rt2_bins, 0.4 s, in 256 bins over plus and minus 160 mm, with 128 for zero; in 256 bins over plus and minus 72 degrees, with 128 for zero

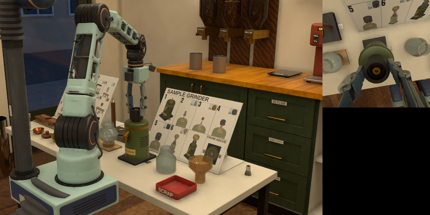R 474 220 220, 1 0 -100, 8 -100 0, 57. Base. Camera -606 -959 656, 70 67 -26, 69 -72 0

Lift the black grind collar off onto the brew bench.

0 128 127 133 128 128 141 164 128 128 128
